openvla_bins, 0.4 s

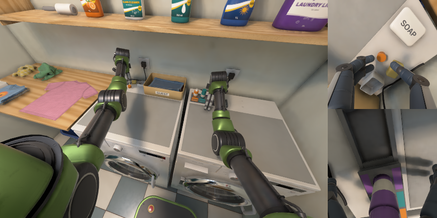R 320 -57 847, 0 69 72, -39 67 -63, 126, tips 0 -103 127, 12 102 129, -12 101 129. L -276 -217 923, 0 69 72, -42 -66 63, 35, tips 0 26 146, 12 -26 147, -12 -25 146. Base. Camera 583, 0 -68 -73

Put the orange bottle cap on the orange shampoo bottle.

128 121 120 128 128 128 255 128 135 132 128 122 132 128 121 132 128 128 128 128 128 128 70 128 128 128 128 128 128 128 128 128 128 128 128
